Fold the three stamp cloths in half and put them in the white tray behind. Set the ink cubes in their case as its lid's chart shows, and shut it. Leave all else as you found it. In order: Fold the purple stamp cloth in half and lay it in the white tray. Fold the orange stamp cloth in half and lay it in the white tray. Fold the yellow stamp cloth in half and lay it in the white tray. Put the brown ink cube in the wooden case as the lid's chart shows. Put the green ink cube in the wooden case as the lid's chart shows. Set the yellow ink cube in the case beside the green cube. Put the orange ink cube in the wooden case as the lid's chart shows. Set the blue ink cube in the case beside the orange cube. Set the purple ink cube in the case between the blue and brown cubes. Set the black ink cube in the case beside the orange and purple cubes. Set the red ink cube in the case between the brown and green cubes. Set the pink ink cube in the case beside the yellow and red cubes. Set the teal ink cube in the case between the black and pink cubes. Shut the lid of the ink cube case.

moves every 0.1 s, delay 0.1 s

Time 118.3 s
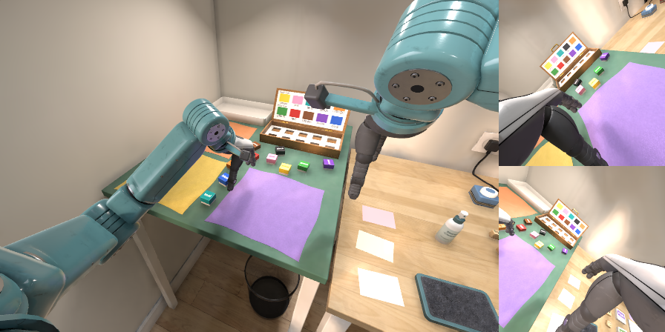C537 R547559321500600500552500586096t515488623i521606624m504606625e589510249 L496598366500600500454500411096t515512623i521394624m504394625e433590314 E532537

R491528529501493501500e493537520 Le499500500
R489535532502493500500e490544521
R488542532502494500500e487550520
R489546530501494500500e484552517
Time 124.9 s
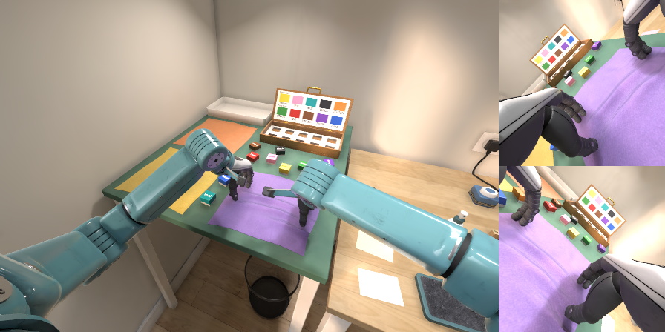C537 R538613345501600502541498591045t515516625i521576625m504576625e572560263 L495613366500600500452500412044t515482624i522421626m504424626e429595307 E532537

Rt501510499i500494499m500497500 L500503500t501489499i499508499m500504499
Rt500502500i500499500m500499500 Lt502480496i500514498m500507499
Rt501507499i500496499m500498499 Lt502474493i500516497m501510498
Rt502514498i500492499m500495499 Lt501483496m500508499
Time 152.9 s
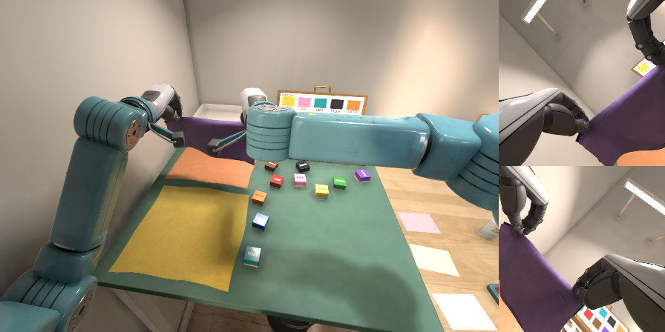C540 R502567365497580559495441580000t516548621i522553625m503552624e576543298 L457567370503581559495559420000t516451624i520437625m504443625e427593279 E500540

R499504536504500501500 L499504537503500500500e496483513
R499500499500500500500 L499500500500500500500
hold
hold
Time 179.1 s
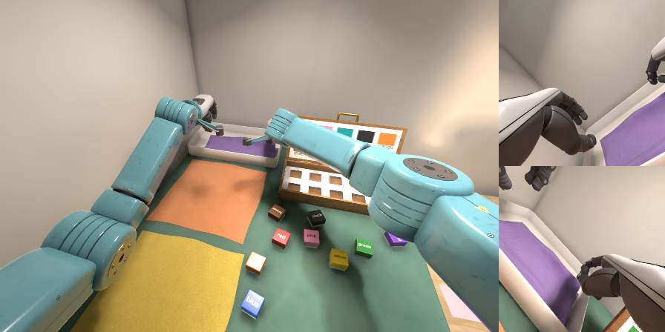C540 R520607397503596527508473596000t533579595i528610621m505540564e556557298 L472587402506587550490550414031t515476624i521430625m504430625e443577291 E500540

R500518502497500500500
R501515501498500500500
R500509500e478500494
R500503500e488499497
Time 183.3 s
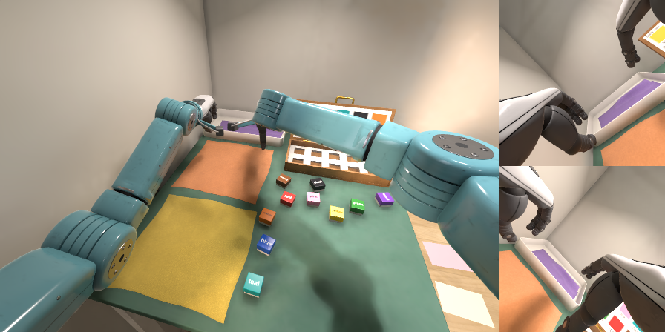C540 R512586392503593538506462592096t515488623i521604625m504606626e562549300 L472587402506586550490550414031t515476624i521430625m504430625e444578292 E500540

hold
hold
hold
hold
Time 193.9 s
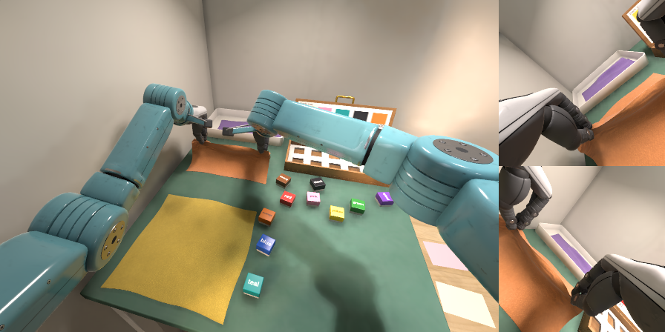C540 R510595381502598517510483598000t515535623i521544624m504542623e562550299 L466595393502598517487518402000t516467624i521454624m506457623e441571294 E500540

R506474513512498499500 L506474511513499498500
R505475514513498499500 L506475512514499498500
R506477515514499499500 L505478513514499498500
R507479515514498499500e508494500 L506480514513500499500
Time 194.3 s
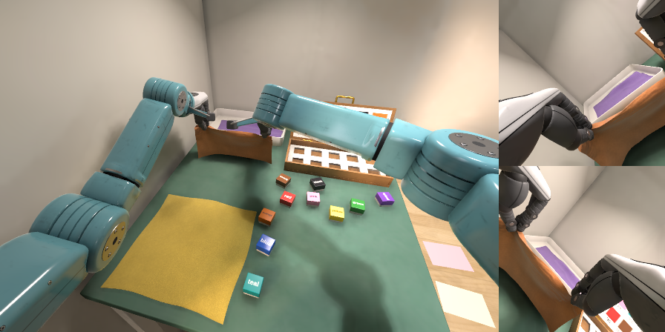C540 R512585386503594533508467594000t515535623i521544624m504542623e565548299 L468585398504594533489533406000t516467624i521454624m506457623e442571294 E500540

R507482516514498499500 L506482514513500499500
R507484517514499499500 L506483515514500499500
R507487518514499500500 L506486516514500498500
R507487520514498500500 L506487517514500498500
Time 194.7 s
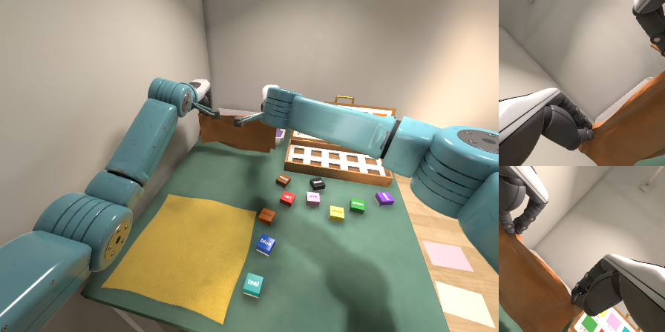C540 R516576395503584554505446584000t515535623i521544624m504542623e568547299 L471576406506585553490553416000t516467624i521454624m506457623e443571294 E500540

R508489521514498499500 L506488517513500498500
R507491520514499499500 L506490517513500499500
R504494514510499500500 L504494512509500499500e504492503
L502498505e500496501
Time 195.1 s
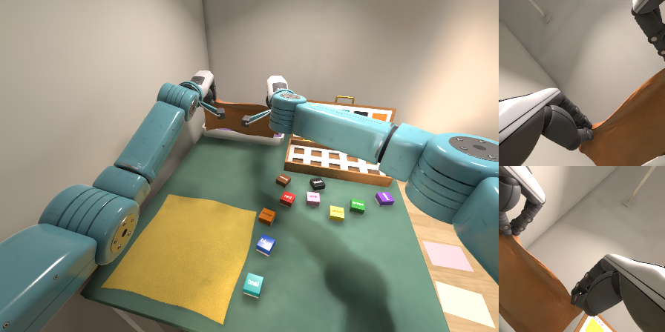C540 R518572403503574568503432573000t515535623i521544624m504542623e567549299 L473571413508574566491567426000t516467624i521454624m506457623e446568295 E500540

L500499501501500500500e498499500
hold
hold
hold
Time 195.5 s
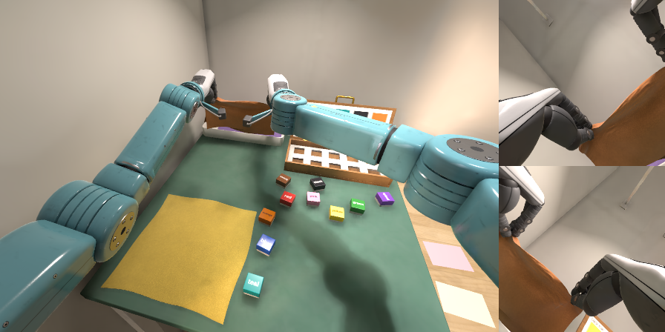C540 R519571405502571570502430571000t515535623i521544624m504542623e567550299 L474571414508572569491569428000t516467624i521453624m506457623e446566296 E500540

B504499500
B516496500
B531492500
R502504504500500500500 B543489500
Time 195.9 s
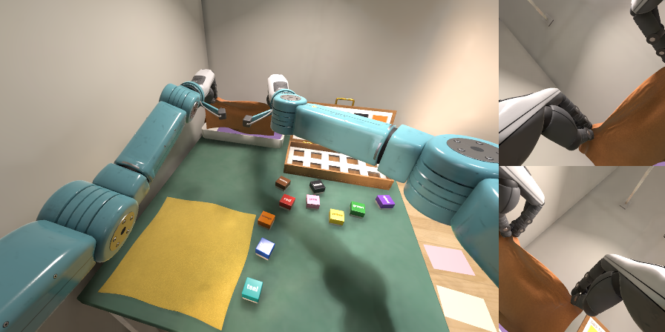C540 R519570405502571571502429571000t515535623i521544624m504542623e566550298 L474570414508572569491570429000t516467624i521453624m506457623e446567295 E500540

B548488500
R500500500 B547488500
B539490500
B525494500
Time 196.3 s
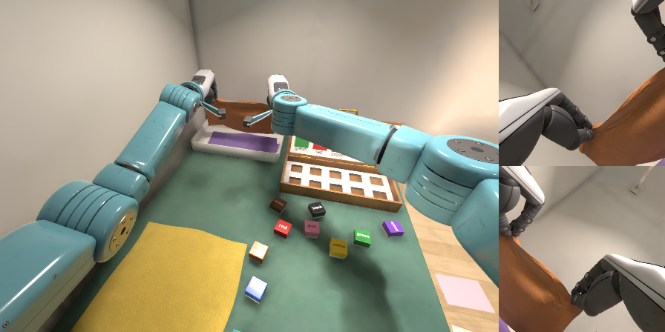C540 R519571405502571571502429571000t515535623i521544624m504542623e566550296 L474571414508572569491569428000t516467624i521453624m506457623e445566293 E500540

hold
hold
hold
hold
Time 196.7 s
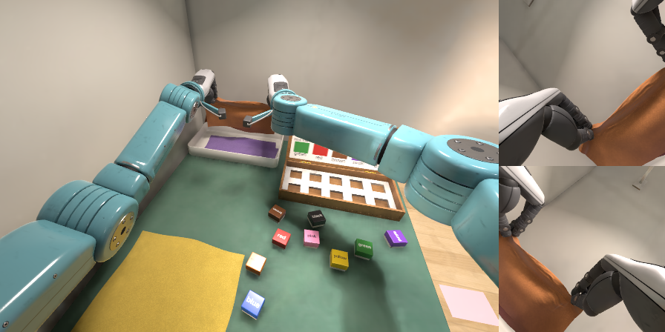C540 R519570405502571571502429571000t515535623i521544624m504542623e567550300 L474570414508572569491569429000t516467624i521453624m506457623e446566297 E500540

hold
hold
hold
hold
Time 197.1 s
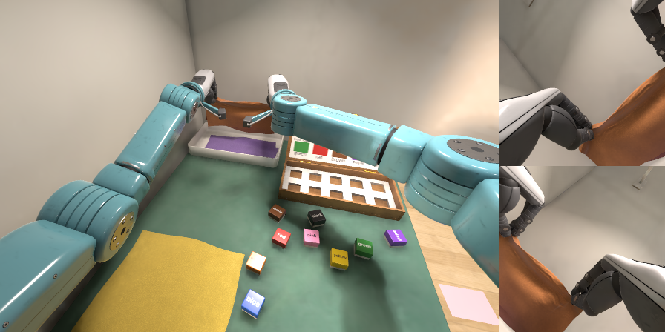C540 R519571405502571571502429571000t515535623i521544624m504542623e567550299 L474571414508572569491569428000t516467624i521453624m506457623e446566296 E500540

hold
hold
hold
hold
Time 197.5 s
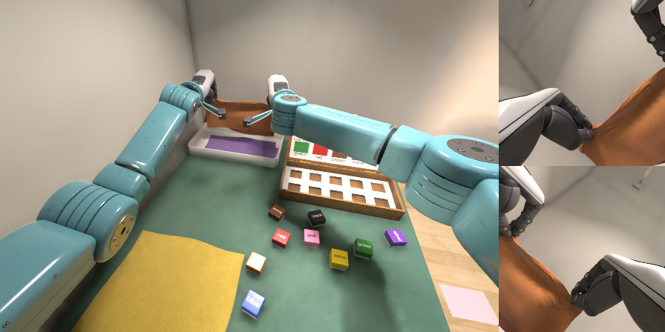C540 R519571405502571571502429571000t515535623i521544624m504542623e567550299 L474571414508572569491569428000t516467624i521453624m506457623e446566296 E500540

hold
hold
hold
hold
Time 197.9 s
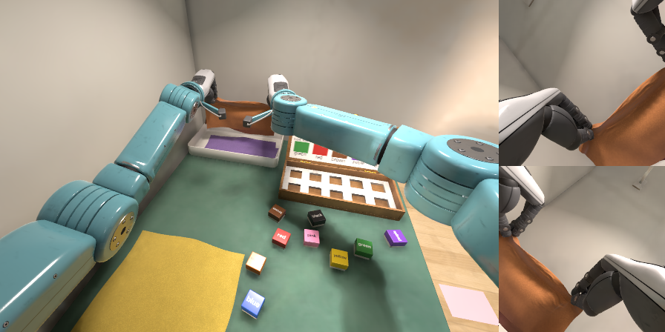C540 R519571405502571571502429571000t515535623i521544624m504542623e567550299 L474571414508572569491569428000t516467624i521453624m506457623e446566296 E500540

hold
hold
hold
hold
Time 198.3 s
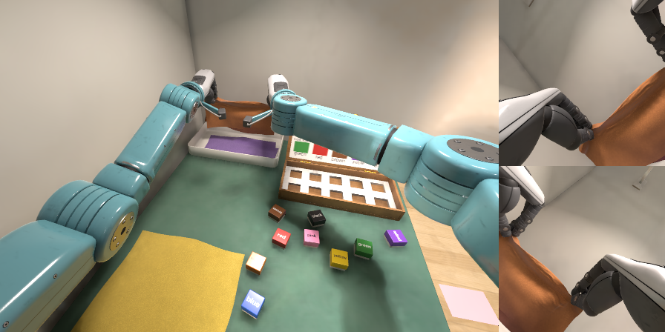C540 R519571405502571571502429571000t515535623i521544624m504542623e567550299 L474571414508572569491569428000t516467624i521453624m506457623e446566296 E500540

hold
hold
hold
hold
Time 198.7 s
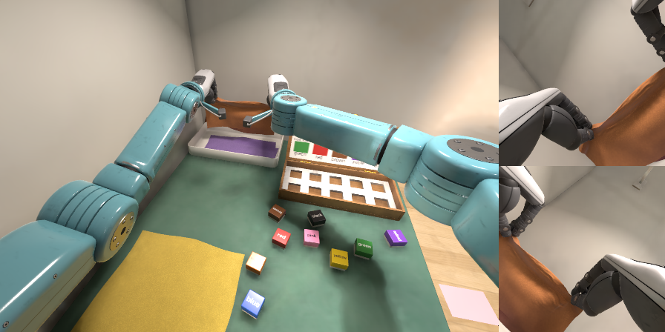C540 R519571405502571571502429571000t515535623i521544624m504542623e567550299 L474571414508572569491569428000t516467624i521453624m506457623e446566296 E500540

hold
hold
hold
hold
hold
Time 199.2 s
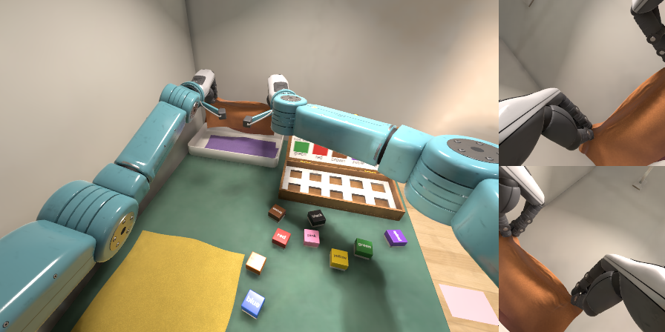C540 R519571405502571571502429571000t515535623i521544624m504542623e567550299 L474571414508572569491569428000t516467624i521453624m506457623e446566296 E500540

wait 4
R498500500 L498500500
R493500500500499500500 L493500499500499500500 B500500496
R486500501500498500500 L486500498500498500500 B500500490
R482500501500497500500 L481500497500497500500 B500500486
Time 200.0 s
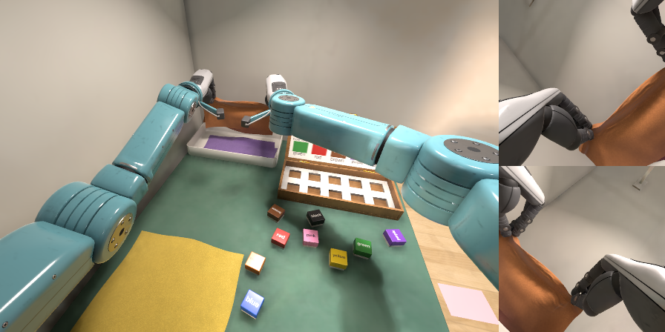C540 R517571405501571571502429571000t515535623i521544624m504542623e565550299 L472571414508572569492569428000t516467624i521453624m506457623e445567295 E500540

R481500501500497500500 L479500496500497500500 B500500486
R482500500500497500500 L482500496500497500500 B500501488
R488500500 L487500498 B500501491
L494500499
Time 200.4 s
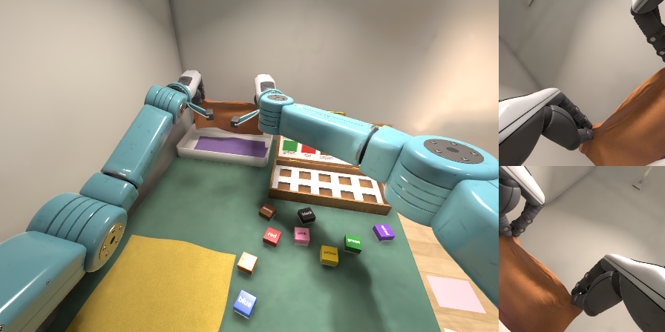C540 R509571405498571571499429571000t515535623i521544624m504542623e560550299 L464570412505572569495569428000t516467624i521453624m506457623e441571294 E500540

R499500500
hold
hold
hold
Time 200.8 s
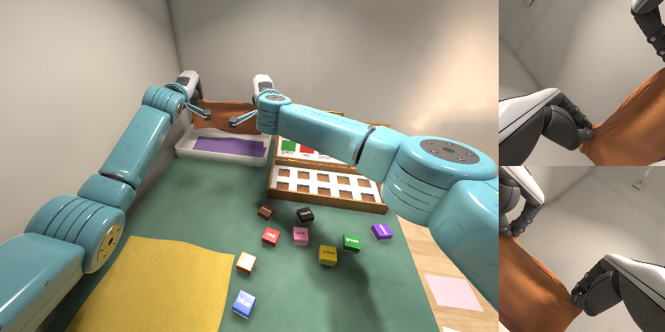C540 R509571405498571571499429571000t515535623i521544624m504542623e559550299 L463571412505572569495569428000t516467624i521453624m506457623e440571294 E500540

hold
hold
R500503502 L501505504503500500500
R501507503501499500500 L501511508506500500500
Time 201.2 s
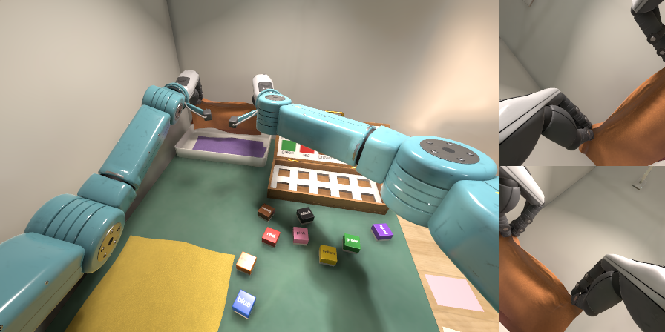C540 R509571405498571571499429571000t515535623i521544624m504542623e559550299 L463571412505572569495569428000t516467624i521453624m506457623e440571294 E500540

R501511504 L501516511507499499500
R502511505501499500500 L502516511508499499500
R501509505 L501514510508500500500
R501508504501499500500 L500512509507500500500
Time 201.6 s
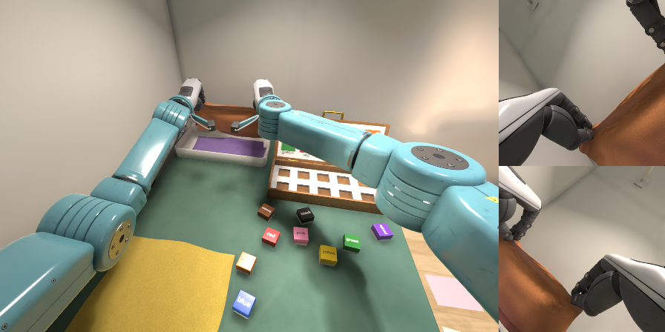C540 R509575407497570571498429570000t515535623i521544624m504542623e557553299 L463577417505564577496577436000t516467624i521453624m506457623e444571294 E500540

R500505502 L503509505504500500500
L505506501
hold
R500500500
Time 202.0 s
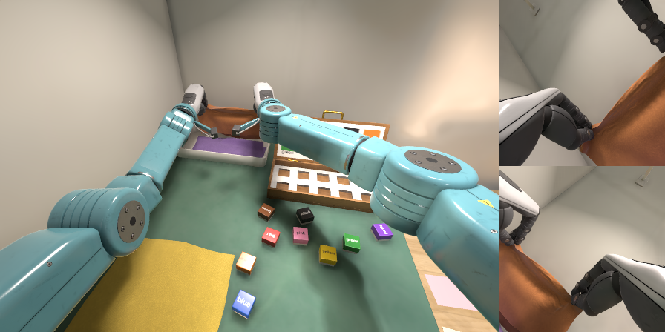C540 R509577408497569572497428569000t515535623i521544624m504542623e555554298 L464580419505560580496580440000t516467624i521453624m506457623e450567295 E500540

hold
hold
hold
hold
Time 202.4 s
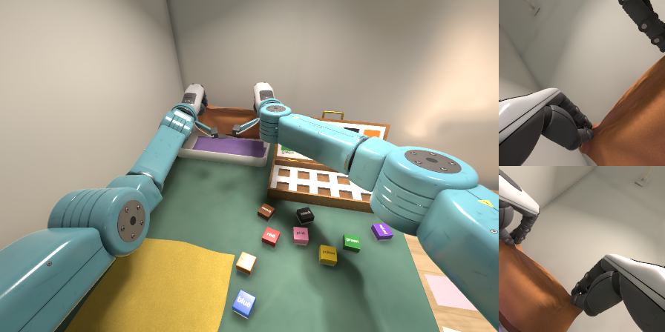C540 R509577408497569572497428569000t515535623i521544624m504542623e556554298 L464580419505560580496580440000t516467624i521453624m506457623e450566295 E500540

hold
hold
hold
hold
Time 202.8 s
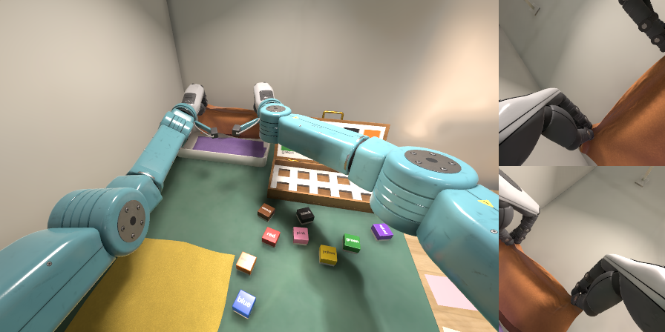C540 R509577408497569572497428569000t515535623i521544624m504542623e556554298 L464580419505560580496580440000t516467624i521453624m506457623e450566295 E500540

hold
hold
hold
hold
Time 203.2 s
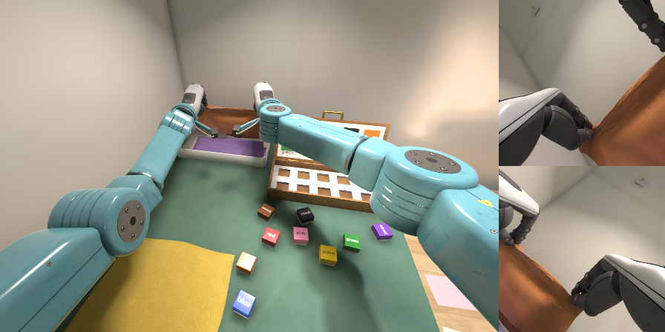C540 R509577408497569572497428569000t515535623i521544624m504542623e556554298 L464580419505560580496580440000t516467624i521453624m506457623e450566295 E500540

hold
hold
hold
R500506500 L500505500498500500500
R500511500499500500500 L500509499497500500500
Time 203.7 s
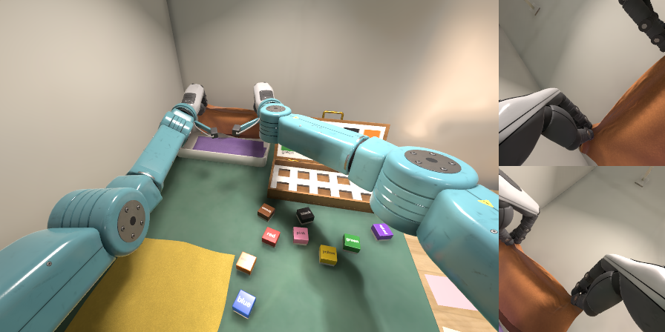C540 R509577408497569572497428569000t515535623i521544624m504542623e556554298 L464580419505560580496580440000t516467624i521453624m506457623e450566295 E500540

R500514500 L500511499496500500500
R499514500498500500500 L500512499495500500500
R499513499497500500500 L500510499495500501500
R499513499497500500500 L499510498495500501500e491498502
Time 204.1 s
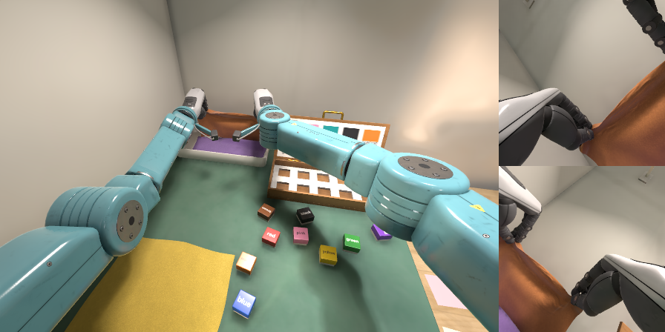C540 R509582408497571571497429571000t515535623i521544624m504542623e554556298 L464584419505565576496576435000t516467624i521453624m506457623e450566296 E500540

R500513499497500499500 L499510498494500500500e489498502
R500513498496500499500 L498512497493500500500e492499501
R499513497495500500500 L499511496493500500500e493502500
R499512495494500500500 L499510495493500501500
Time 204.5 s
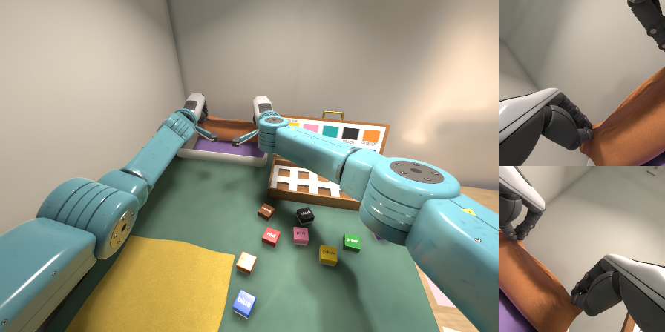C540 R509588407498574567497433574000t515535623i521544624m504542623e552558297 L464589417504571570496570429000t516467624i521453624m506457623e446565296 E500540

R499512493492500500500 L499511493492500501500
R499512493492500500500 L499511492492501500500
R499511492492500500500 L499511491491501500500
R499510492491500499500 L498510491491500501500
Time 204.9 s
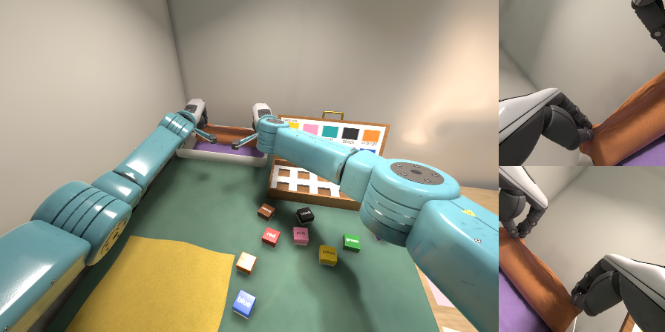C540 R508593404497581559497441581000t515535623i521545624m504542623e553558297 L463594414504578562495562422000t516467624i521453624m506457623e443568296 E500540

R499510491491500499500 L499509490491500501500
R498510490491500500500 L498509489491500500500
R497510489491501500500 L498509487490500500500
R497509488491501499500 L498508486490500501500
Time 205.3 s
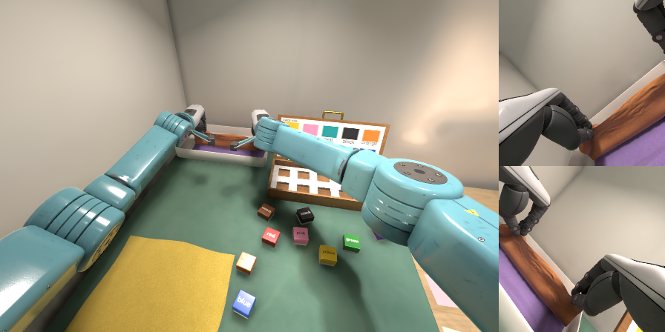C540 R508598400498588548497452587000t515535623i521545624m504542623e554558298 L462598410503586551495551414000t516466624i521453625m506457623e439570295 E500540

R497509487490501499500 L497508485490500501500
R498508487491501500500e502495501 L497508485490500501500
R498505491494500500500e502496501 L498505491493500500500
L499501497
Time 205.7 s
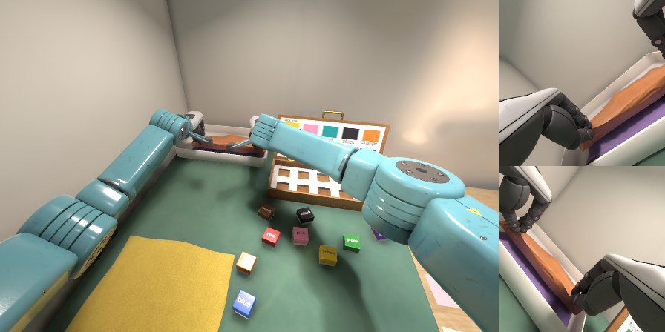C540 R507602395499593537498463593000t515536623i521545624m504542623e554557298 L461602404502592540494540408000t516466624i521453625m506457623e436573293 E500540

hold
hold
Rt503526489 Lt503469487
Rt503521492i498488493m501499498 Lt502475490i498515492m499503497
Rt501506498i500506501m500512501 Lt500491497i500498499m499490501
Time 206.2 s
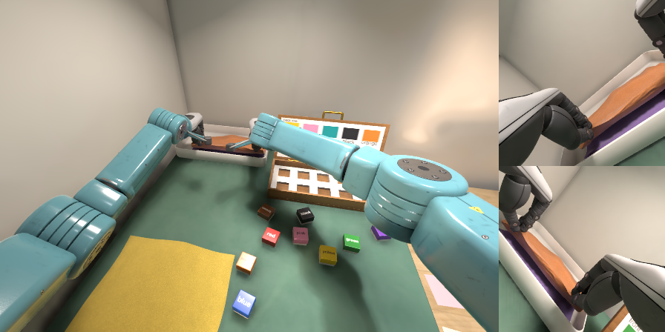C540 R507603393499594534498466594000t515536623i521545624m504542623e554557298 L461603402502593536494536407000t516466624i521453625m506457623e436573294 E500540

Rt500493501i500517502m500520502 Lt499504500i500484500m499483501
Rt500489502i500520501m500516502 Lt499509501i500483501m500479502
Rt500488502i500516500m500515501 Li500483500m500484501
Rt500494501i500508500m500508501 Lt500506501i500492501m500492501
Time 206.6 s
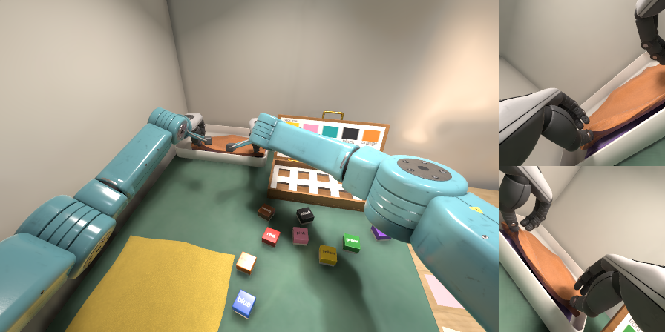C540 R507603393499594534498466594017t515530624i521563625m504561625e554557298 L461603402502593536494536407018t515470624i521437625m504437625e436573294 E500540

Rt500498500i500502500m500504500 Li500498500m500498500
hold
R500499500i500499500 Lm500501500
L500499500
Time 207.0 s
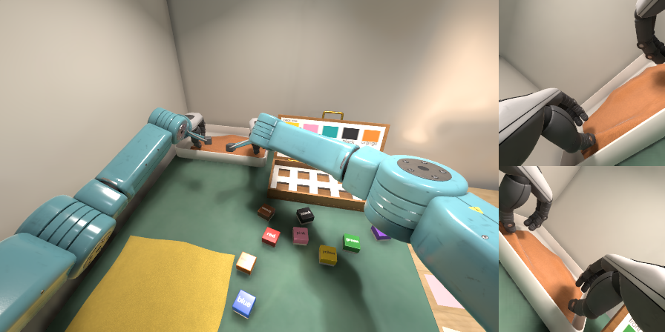C540 R506603393499594534497466594026t515527624i521567625m504567625e554557298 L461603402502593536494536407026t515474625i521433625m504433625e436573294 E500540

hold
hold
R500499501
Rt500498500i500502500m500502500 L500499500t500501500i500499500m500498500
R499493500t500497500i500503500m500503500 L501493500t500503500i500497500m500497500
